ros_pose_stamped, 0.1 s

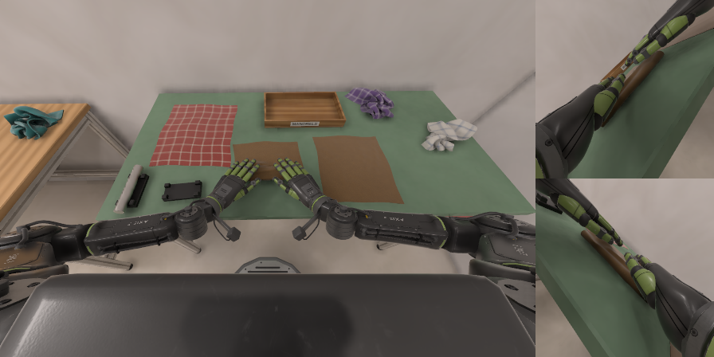R 383 -73 843, 41 23 -88, 77 44 47, 30, tips 55 104 74, 27 143 97, 4 153 102, -18 145 97, -40 121 88. L 380 80 841, 41 -22 -89, -77 44 -46, 30, tips 56 -104 74, 26 -144 97, 4 -153 102, -18 -145 97, -40 -123 85. Base. Head 0 58. Camera 91 0 1389, 53 0 -85, 0 -100 0
right_pose: {position: {x: 0.3827, y: -0.0730, z: 0.8426}, orientation: {x: 0.487, y: 0.839, z: 0.209, w: 0.122}}
right_gripper: {position: 0.0296}
right_thumb: {thumb_x: 0.0553, thumb_y: 0.1038, thumb_z: 0.0742}
right_index: {index_x: 0.0267, index_y: 0.1434, index_z: 0.0965}
right_middle: {middle_x: 0.0042, middle_y: 0.1534, middle_z: 0.1020}
right_ring: {ring_x: -0.0178, ring_y: 0.1450, ring_z: 0.0973}
right_little: {little_x: -0.0396, little_y: 0.1206, little_z: 0.0882}
left_pose: {position: {x: 0.3804, y: 0.0804, z: 0.8405}, orientation: {x: -0.487, y: 0.840, z: -0.204, w: 0.123}}
left_gripper: {position: 0.0298}
left_thumb: {thumb_x: 0.0557, thumb_y: -0.1037, thumb_z: 0.0743}
left_index: {index_x: 0.0265, index_y: -0.1435, index_z: 0.0970}
left_middle: {middle_x: 0.0042, middle_y: -0.1535, middle_z: 0.1020}
left_ring: {ring_x: -0.0179, ring_y: -0.1451, ring_z: 0.0973}
left_little: {little_x: -0.0397, little_y: -0.1230, little_z: 0.0852}
base: {forward: 0.0000, left: 0.0000, turn_left: 0.000}
head: {pan: 0.001, tilt: 1.012}

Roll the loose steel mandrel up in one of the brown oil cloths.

right_pose: {position: {x: 0.3825, y: -0.0731, z: 0.8407}, orientation: {x: 0.487, y: 0.839, z: 0.209, w: 0.122}}
right_gripper: {position: 0.0295}
right_thumb: {thumb_x: 0.0555, thumb_y: 0.1037, thumb_z: 0.0743}
right_index: {index_x: 0.0268, index_y: 0.1432, index_z: 0.0967}
right_middle: {middle_x: 0.0039, middle_y: 0.1528, middle_z: 0.1024}
right_ring: {ring_x: -0.0176, ring_y: 0.1452, ring_z: 0.0972}
right_little: {little_x: -0.0402, little_y: 0.1229, little_z: 0.0850}
left_pose: {position: {x: 0.3800, y: 0.0805, z: 0.8385}, orientation: {x: -0.487, y: 0.840, z: -0.204, w: 0.123}}
left_gripper: {position: 0.0295}
left_thumb: {thumb_x: 0.0562, thumb_y: -0.1040, thumb_z: 0.0741}
left_index: {index_x: 0.0264, index_y: -0.1436, index_z: 0.0969}
left_middle: {middle_x: 0.0044, middle_y: -0.1531, middle_z: 0.1024}
left_ring: {ring_x: -0.0180, ring_y: -0.1452, ring_z: 0.0971}
left_little: {little_x: -0.0395, little_y: -0.1227, little_z: 0.0855}
base: {forward: -0.0002, left: -0.0002, turn_left: 0.000}
head: {pan: -0.001, tilt: 1.012}
